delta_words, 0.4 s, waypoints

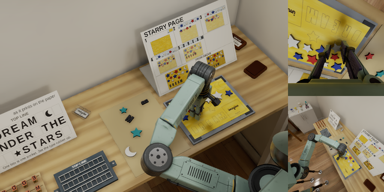R 165 1252 843, 0 100 0, -63 0 -78, 31. Base. Camera 2147, -4 80 60, 100 5 0

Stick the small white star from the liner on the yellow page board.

R down 5 tipaway 0 close 4 B500500500
